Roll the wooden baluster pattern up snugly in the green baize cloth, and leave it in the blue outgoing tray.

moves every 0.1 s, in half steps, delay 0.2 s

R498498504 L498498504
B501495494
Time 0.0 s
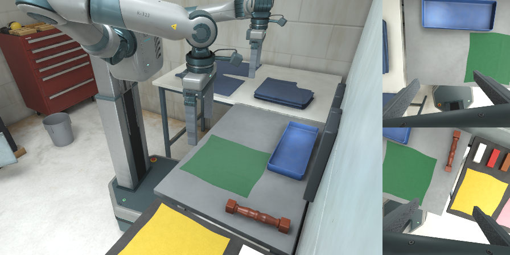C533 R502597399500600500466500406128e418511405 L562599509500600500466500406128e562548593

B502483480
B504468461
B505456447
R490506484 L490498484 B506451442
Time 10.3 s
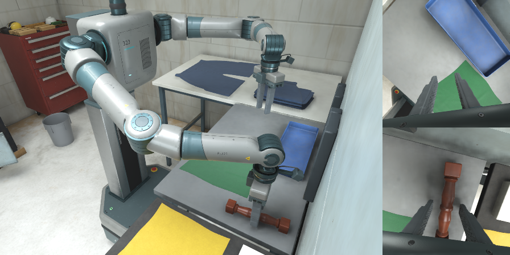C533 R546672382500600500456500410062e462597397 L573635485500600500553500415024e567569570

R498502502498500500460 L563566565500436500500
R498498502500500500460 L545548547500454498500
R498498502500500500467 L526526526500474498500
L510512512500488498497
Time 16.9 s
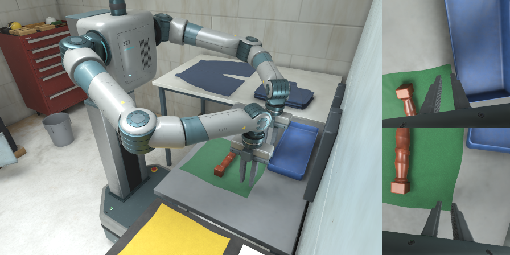C533 R542664411500600500584501446022e459592393 L572664459500600500584500446021e560585542

hold
hold
R500498502 L500498504
hold
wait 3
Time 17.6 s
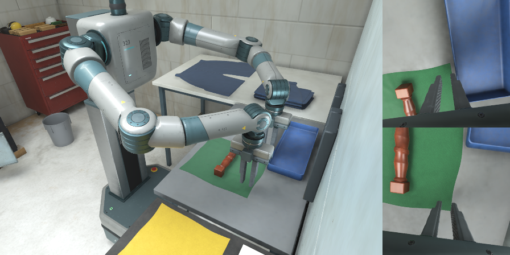C533 R542664411500600500584500445022e459592393 L572664459500600500584500446021e560585543

R498502502 L498502502
R496508504 L496510502
R494522504 L496522502
R494532504 L494532502
R494540502 L496538502
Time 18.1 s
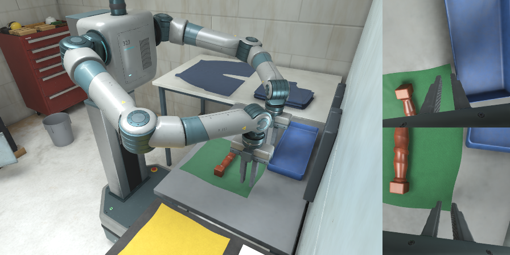C533 R542665412500600500584500445022e459593394 L572665459500600500584500446021e560586543

R496540502 L496540502
R498534502 L498534502
R498524502 L498524502
hold
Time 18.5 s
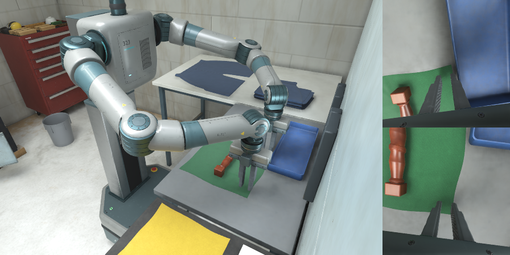C533 R542671412500600500584500445022e459596395 L572671459500600500584500446021e559589542

hold
hold
hold
R498500500 L498500500
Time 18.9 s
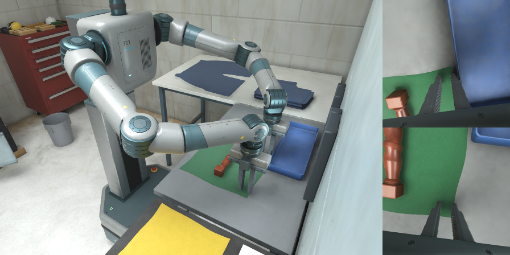C533 R542674412500600500584500446022e459597395 L572673459500600500584500446021e559590542

R498502500 L498504500
R498506500 L498506500
R498506502 L498506502
R498506502 L498506502
R496508504 L496508504
